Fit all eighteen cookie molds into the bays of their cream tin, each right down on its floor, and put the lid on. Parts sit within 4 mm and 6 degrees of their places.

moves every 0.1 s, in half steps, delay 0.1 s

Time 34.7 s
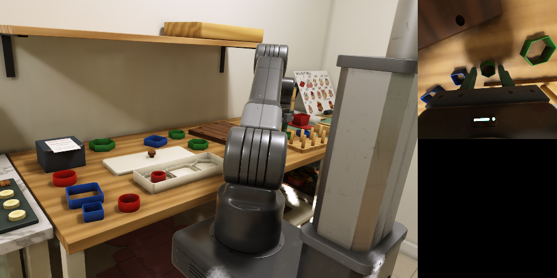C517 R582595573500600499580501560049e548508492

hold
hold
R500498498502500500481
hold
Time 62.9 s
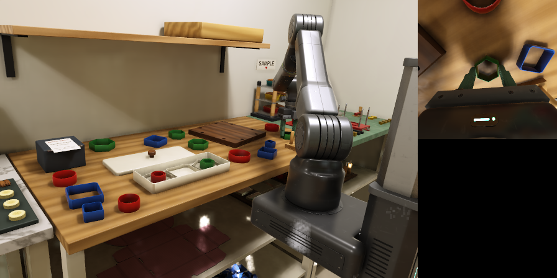C517 R599596596500600499593500536053e580482523

R484448478500498500500
R467462461500496500500
R451470443500494500500
R441474429500494500500
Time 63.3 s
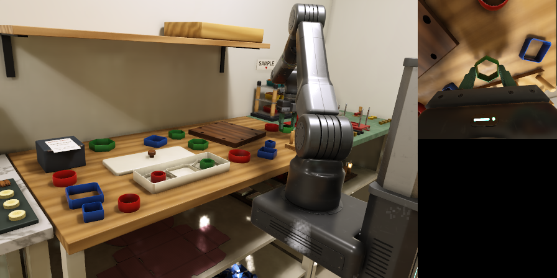C517 R594586590500600500593500538053e578475517

R435480421500494500500
R431484418500492500500
R431488418500492500500
R431490418500492500500
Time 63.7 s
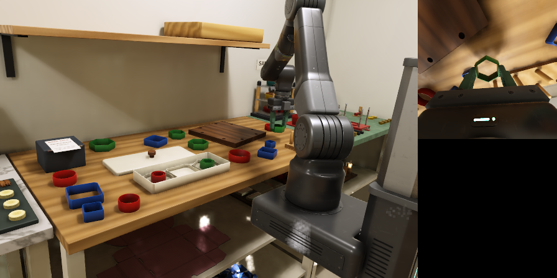C517 R579582574500600500590500543053e571465505

R431490418500492500500
R431490418500492502500
R431492418498492502500
R431492418498492500500
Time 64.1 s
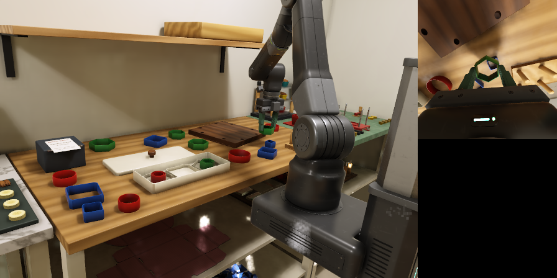C517 R564581557500600500588500548053e565458492

R429492418500492500500
R429492418500492502500
R431492418500494502500
R431492418500494500500
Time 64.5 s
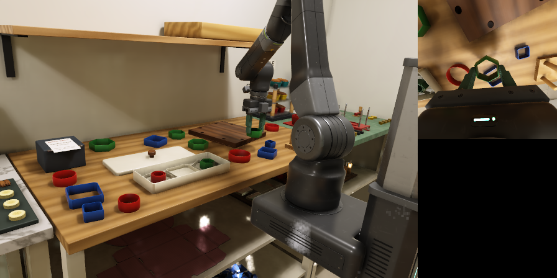C517 R548579540500600500585500553053e560453480

R431492418500492500500
R431492418498492502500
R433492421498492502500
R431494420500492502500
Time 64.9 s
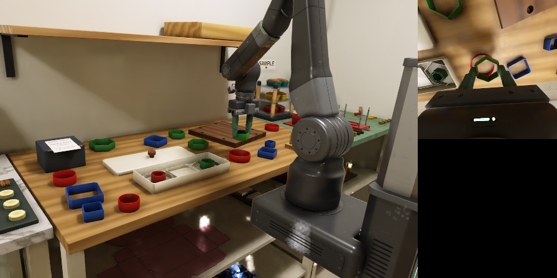C517 R533578522500600500582500557053e557449468

R431496420500492500500
R431496420500492500500
R432498423498492502500
R435502427498494502500
